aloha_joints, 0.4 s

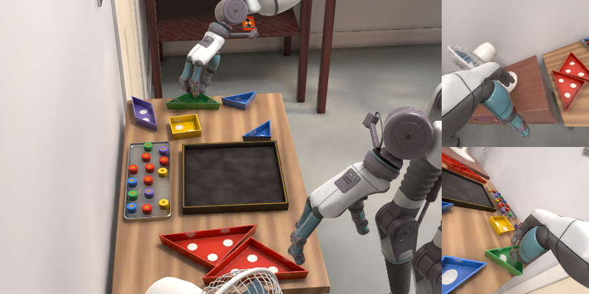R joints -18 60 7 100 88 -29 -39, 512 -536 64, 24 8 -97, 88 40 26, 15, tips 21 40 153, 30 75 154, 6 76 154. L joints 34 61 -32 123 41 -75 45, 591 317 248, 0 0 -100, -100 0 0, 119, tips 21 13 152, 30 -130 154, 6 -130 154. Torso joints 569. Base. Camera 1117 1041 1132, -31 -73 -61, -91 40 -1
[0.588, 1.063, -0.561, 2.140, 0.717, -1.317, 0.792, 1.00, 0.021, 0.013, 0.152, 0.030, -0.130, 0.154, 0.006, -0.130, 0.154, -0.306, 1.043, 0.121, 1.742, 1.531, -0.514, -0.681, 0.13, 0.021, 0.040, 0.153, 0.030, 0.075, 0.154, 0.006, 0.076, 0.154, 0.569, 0.000, 0.000, 0.000]

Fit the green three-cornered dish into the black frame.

[0.588, 1.063, -0.561, 2.140, 0.718, -1.316, 0.792, 1.00, 0.021, 0.013, 0.152, 0.030, -0.130, 0.154, 0.006, -0.130, 0.154, -0.091, 1.101, -0.043, 1.651, 1.639, -0.767, -0.956, 0.13, 0.022, 0.040, 0.153, 0.030, 0.076, 0.154, 0.006, 0.076, 0.154, 0.569, 0.000, 0.000, 0.000]
